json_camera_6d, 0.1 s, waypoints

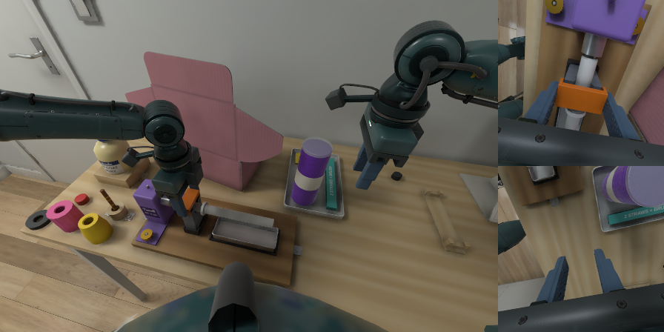R 213 15 402, 0 72 69, 24 -67 70, 37. L -141 79 498, 0 72 69, 24 -67 70, 58. Base. Head -3 44. Camera 531, 0 -72 -70
{"right": {"position": [0.213, 0.015, 0.402], "rotation": [-0.970, -0.168, 0.177, 0.244, -0.671, 0.700], "gripper": 0.037}, "left": {"position": [-0.141, 0.079, 0.498], "rotation": [-0.972, -0.161, 0.172, 0.236, -0.675, 0.699], "gripper": 0.058}, "base": [0.000, 0.000, 0.000], "head": [-0.049, 0.773]}

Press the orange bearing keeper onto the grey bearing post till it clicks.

{"right": {"position": [0.213, 0.015, 0.402], "rotation": [-0.970, -0.168, 0.177, 0.244, -0.671, 0.701], "gripper": 0.037}, "left": {"position": [-0.141, 0.089, 0.509], "rotation": [-0.972, -0.165, 0.167, 0.234, -0.674, 0.700], "gripper": 0.048}, "base": [0.000, 0.000, 0.000], "head": [-0.034, 0.774]}
